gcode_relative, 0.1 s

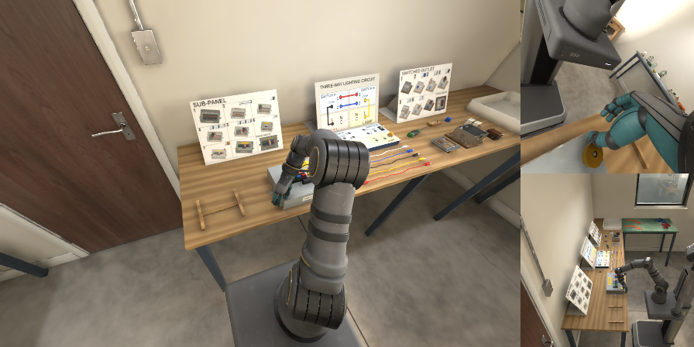R 385 -81 78, 0 -1 -100, -50 87 0, 32, tips 19 18 105, 20 62 106, 6 62 105. Base. Camera 14 133 681, 64 -22 -74, -32 -95 0

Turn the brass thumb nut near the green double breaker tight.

G91 G1 X5.1 Y-0.6 Z0.2 A0.0 B0.0 C0.0 S29.5
M100 (thumb) -1.6 -0.2 0.1
